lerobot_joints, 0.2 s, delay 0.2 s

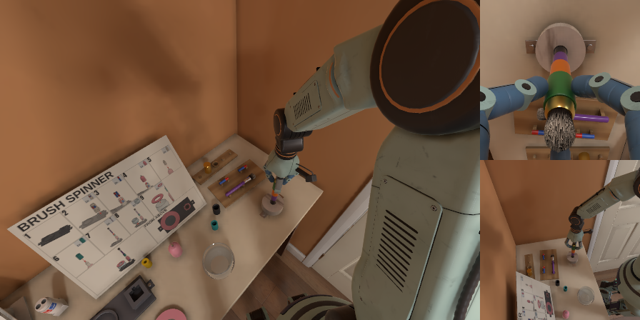R joints 5 13 123 1 36 -95, 378 -34 158, 0 -1 -100, 0 100 -1, 25, tips 0 -20 146, 18 9 146, -19 11 146. Torso joints 282. Base. Camera 46 189 728, 62 -18 -77, -28 -96 0
{"j1.pos": 4.8, "j2.pos": 13.1, "j3.pos": 123.2, "j4.pos": 0.5, "j5.pos": 36.0, "j6.pos": -95.4, "grip.pos": 18, "thumb_x.pos": 0.0, "thumb_y.pos": -20.1, "thumb_z.pos": 145.6, "index_x.pos": 17.7, "index_y.pos": 9.4, "index_z.pos": 145.6, "middle_x.pos": -18.6, "middle_y.pos": 11.3, "middle_z.pos": 145.8, "t1.pos": 282.0, "forward.pos": 0.0, "left.pos": 0.0, "turn_left.pos": 0.0}

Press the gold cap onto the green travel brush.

{"j1.pos": 4.8, "j2.pos": 10.8, "j3.pos": 122.4, "j4.pos": 0.5, "j5.pos": 39.1, "j6.pos": -95.4, "grip.pos": 27, "thumb_x.pos": 0.0, "thumb_y.pos": -27.1, "thumb_z.pos": 146.5, "index_x.pos": 23.7, "index_y.pos": 13.9, "index_z.pos": 146.7, "middle_x.pos": -23.6, "middle_y.pos": 14.3, "middle_z.pos": 145.8, "t1.pos": 282.1, "forward.pos": -0.1, "left.pos": 0.1, "turn_left.pos": 0.0}
